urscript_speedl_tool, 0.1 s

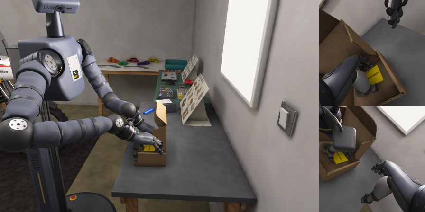R -41 546 817, 16 98 7, 90 -18 40, 88, tips 15 -5 124, 21 98 125, 4 98 125, -13 99 122, -28 98 106. L -37 614 979, 0 100 1, -100 0 2, 50, tips 15 -14 124, 21 -79 125, 4 -80 125, -13 -80 121, -27 -77 109. Base. Camera 1487, 1 37 93, 100 -2 0

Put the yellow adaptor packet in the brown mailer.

speedl(in_tool([0.000, 0.000, 0.000, 0.00, 0.00, 0.00]), a=5) # right
rq_move(20) # right
set_thumb([0.000, 0.000, 0.000]) # right
set_index([0.000, 0.000, 0.000]) # right
set_middle([0.000, 0.000, 0.000]) # right
set_ring([0.000, 0.000, 0.000]) # right
set_little([0.000, 0.000, 0.000]) # right
speedl(in_tool([0.006, -0.010, 0.097, 0.00, 0.00, 0.00]), a=5) # left
rq_move(160) # left
set_thumb([0.000, 0.000, 0.000]) # left
set_index([0.000, 0.000, 0.000]) # left
set_middle([0.000, 0.000, 0.000]) # left
set_ring([0.000, 0.000, 0.000]) # left
set_little([0.000, 0.000, 0.000]) # left
set_base([0.000, 0.000, 0.00])
